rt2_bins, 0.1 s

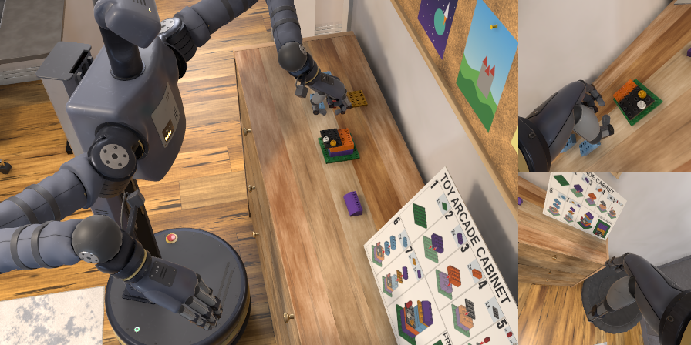R 337 -508 277, 0 0 -100, 100 0 0, 96, tips 15 -12 123, 21 106 124, 4 106 125, -13 107 122, -28 104 102. L 504 205 82, -1 2 -100, -98 -22 0, 10, tips 18 -29 106, 18 -65 108, 7 -43 73, -10 -41 63, -22 -40 58. Base. Camera 606 -930 1187, -17 62 -77, 97 22 -4

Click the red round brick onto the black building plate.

0 128 128 128 128 128 128 0 128 128 128 128 128 128 128 128 128 128 128 128 128 128 128 128 139 127 127 129 104 230 128 128 128 128 128 128 128 128 128 128 128 128 128 128 128 128 128 128
